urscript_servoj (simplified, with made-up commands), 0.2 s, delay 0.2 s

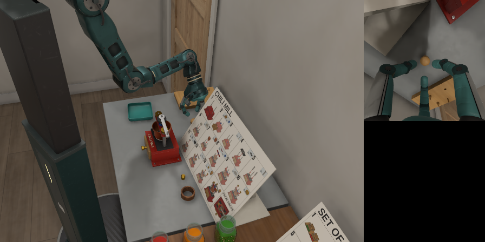R joints 7 12 83 -41 -94 -93, 437 -115 73, -1 -1 -100, 12 99 -1, 39, tips 0 -28 153, 24 14 153, -24 14 152. Torso joints 828. Base. Camera -379 -867 1025, 52 53 -67, 73 -68 3
servoj([0.1173, 0.2120, 1.4438, -0.7070, -1.6442, -1.6234])
rq_move(187)
set_thumb([0.000, -0.028, 0.153])
set_index([0.024, 0.014, 0.153])
set_middle([-0.024, 0.014, 0.152])
set_torso([0.828])
set_base([0.000, 0.000, 0.0000])

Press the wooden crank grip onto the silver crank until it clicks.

servoj([0.1218, 0.2097, 1.3973, -0.6985, -1.6007, -1.5902])
set_index([0.025, 0.014, 0.153])
set_base([0.000, 0.000, 0.0006])
